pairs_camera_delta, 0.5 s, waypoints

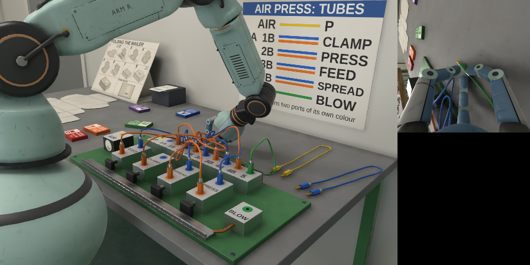R 38 27 1099, -50 45 74, 45 86 -23, 13, tips 0 -15 145, 12 7 144, -12 7 144. Base. Camera 406, 0 -94 -34

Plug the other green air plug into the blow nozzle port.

position x=-2 y=+11 z=+6 rotation rx=+0.0 ry=+0.1 rz=-0.1 grip=+15 thumb thumb_x=+0 thumb_y=-5 thumb_z=+2 index index_x=+7 index_y=+6 index_z=+4 middle middle_x=-7 middle_y=+6 middle_z=+4 | base forward=+0 left=+0 turn_left=+0.0
